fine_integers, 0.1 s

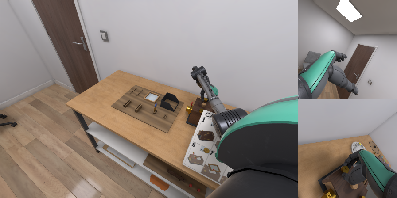R 412 -650 144, 0 0 -100, -47 -88 0, 17, tips 13 28 124, 24 61 125, 6 60 124, -10 42 56, -22 42 51. L 381 460 681, 69 -71 -15, -69 -58 -43, 96, tips 15 12 123, 21 -106 124, 4 -106 125, -13 -107 122, -28 -104 102. Base. Head -30 41. Camera 76 -41 668, 65 -37 -66, -50 -87 0
41177,-64954,14446,30458,-7622,-24,1675,1343,2835,12377,2440,6070,12478,625,5950,12435,-976,4157,5611,-2189,4181,5090,38090,46021,68119,18030,-13052,18878,9600,1503,1197,12309,2111,-10565,12424,395,-10619,12530,-1256,-10691,12154,-2814,-10437,10222,0,0,0,-5195,7170

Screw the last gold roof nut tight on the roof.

41193,-64791,14373,29190,-11705,-293,182,1755,4116,12080,2290,5363,12236,625,5636,12333,-1031,4265,5556,-2159,4187,5063,38072,45950,68151,18022,-13062,18876,9600,1502,1195,12310,2112,-10562,12425,395,-10616,12531,-1257,-10692,12153,-2814,-10435,10223,10,-5,7,-5171,7148
